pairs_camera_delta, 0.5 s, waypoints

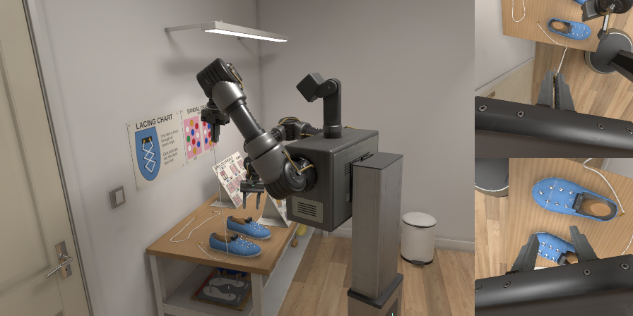R 64 228 1614, -5 98 20, -100 -5 -5, 50. L -93 -80 1422, -4 92 39, 89 21 -41, 5. Base. Camera 852, -7 -96 -25

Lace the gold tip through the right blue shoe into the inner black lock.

R: position x=+0 y=+0 z=-1 rotation rx=+0.1 ry=+0.0 rz=+0.0 | L: position x=+20 y=+151 z=-9 rotation rx=-7.8 ry=+2.0 rz=-5.4 grip=-5 | base forward=+0 left=+0 turn_left=+0.0
